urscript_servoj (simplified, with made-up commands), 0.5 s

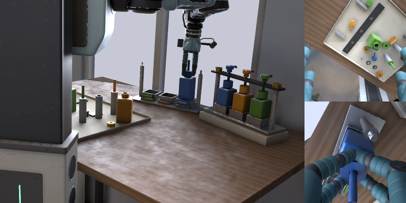R joints 90 45 -106 60 -80 75 13, 581 -363 144, 0 3 -100, -100 -1 0, 0, tips 20 -4 127, 19 5 128, -19 11 130, -19 -15 130. L joints 114 38 -96 95 -71 97 -33, 472 145 362, 0 0 -100, 0 -100 0, 112, tips 19 66 131, 19 -66 131, -19 -66 131, -19 66 131. Torso joints 753. Base. Camera -1013 -354 478, 96 7 -28, 9 -99 6
right: servoj([1.5630, 0.7899, -1.8444, 1.0427, -1.4024, 1.3138, 0.2203])
right: rq_move(255)
right: set_thumb([0.020, -0.004, 0.127])
right: set_index([0.019, 0.005, 0.128])
right: set_middle([-0.019, 0.011, 0.130])
right: set_ring([-0.019, -0.015, 0.130])
left: servoj([1.9849, 0.6692, -1.6676, 1.6653, -1.2332, 1.6996, -0.5679])
left: rq_move(0)
left: set_thumb([0.019, 0.066, 0.131])
left: set_index([0.019, -0.066, 0.131])
left: set_middle([-0.019, -0.066, 0.131])
left: set_ring([-0.019, 0.066, 0.131])
set_torso([0.753])
set_base([0.000, 0.000, 0.0000])

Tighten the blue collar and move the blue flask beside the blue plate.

right: servoj([1.5082, 0.7742, -1.8425, 1.0080, -1.4002, 1.2612, 0.2052])
right: set_thumb([0.019, 0.006, 0.122])
right: set_index([0.019, -0.015, 0.115])
right: set_middle([-0.019, -0.016, 0.114])
right: set_ring([-0.019, 0.014, 0.114])
left: servoj([1.9850, 0.6697, -1.6676, 1.6662, -1.2332, 1.6996, -0.5675])
set_base([0.000, 0.000, -0.0003])
